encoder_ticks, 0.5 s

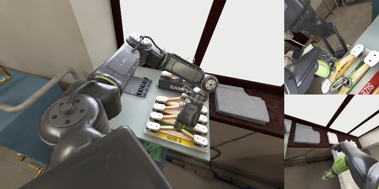R joints 93 27 -65 88 -120 96 -128, 579 -113 400, 0 0 -100, 100 0 0, 96, tips 15 -12 123, 21 106 124, 4 106 125, -13 107 122, -28 104 102. L joints 89 40 -111 91 123 -85 -120, 379 193 123, 0 0 -100, 96 30 0, 16, tips 15 -33 123, 23 -64 125, 5 -62 124, -10 -43 56, -22 -42 51. Torso joints 479. Base. Head 54 48. Camera 72 65 650, 39 54 -74, 81 -59 0
3108,2361,1310,3050,681,3141,595,96,15,-12,123,21,106,124,4,106,125,-13,107,122,-28,104,102,3061,2506,783,3086,3446,1086,684,16,15,-33,123,23,-64,125,5,-62,124,-10,-43,56,-22,-42,51,479,0,0,2048,2663,2591

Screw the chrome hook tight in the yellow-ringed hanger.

3109,2361,1311,3051,682,3141,596,96,15,-12,123,21,106,124,4,106,125,-13,107,122,-28,104,102,3099,2378,727,3129,3288,943,341,1,17,-63,110,21,-48,119,5,-49,118,-11,-43,56,-21,-41,52,479,0,0,2048,2663,2591
